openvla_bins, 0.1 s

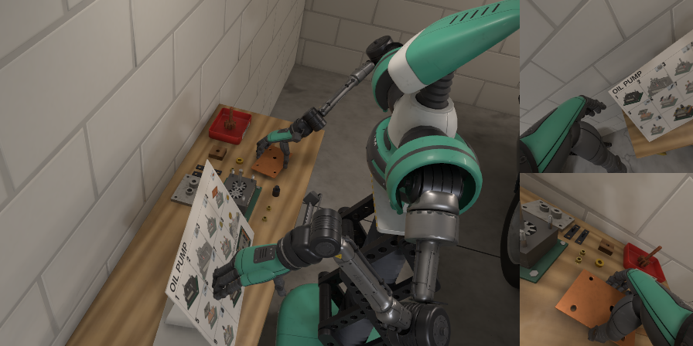R 44 -45 1719, -16 80 57, -90 -36 25, 84, tips 16 -1 125, 21 98 125, 4 98 125, -13 98 122, -28 93 108. L -17 215 943, -11 74 67, 99 14 0, 96, tips 15 12 123, 21 -106 124, 4 -106 125, -13 -107 122, -28 -104 102. Base. Camera 1132, 11 -74 -67

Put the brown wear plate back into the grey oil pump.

128 126 126 128 128 128 183 128 128 128 128 128 128 128 128 128 128 128 128 128 128 128 128 128 128 128 128 128 255 128 128 128 128 128 128 128 128 128 128 128 128 128 128 128 128 128 128
